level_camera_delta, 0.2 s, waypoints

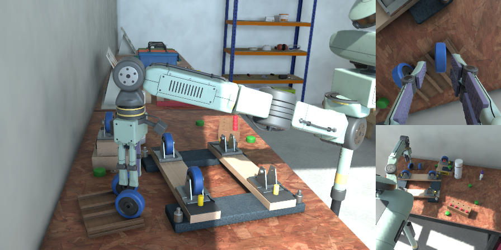R -123 385 787, 1 100 1, -24 1 -97, 41. Base. Camera 513, 1 31 95, 100 -3 0

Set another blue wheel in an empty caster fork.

R491509498499496501500 B500500500
